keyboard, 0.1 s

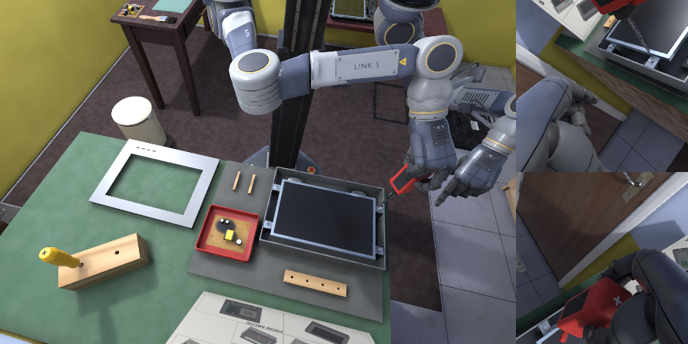R 348 477 288, 2 100 0, 29 0 -96, 35, tips 14 20 124, 23 70 125, 5 71 125, -10 43 55, -22 42 51. L 504 602 319, 0 100 0, 62 0 79, 72, tips 15 13 123, 15 -106 124, 6 -44 75, -10 -40 66, -21 -39 60. Base. Camera 1576, 1 86 52, 100 -1 0

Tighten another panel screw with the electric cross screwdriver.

R> f1 x15 L> x1
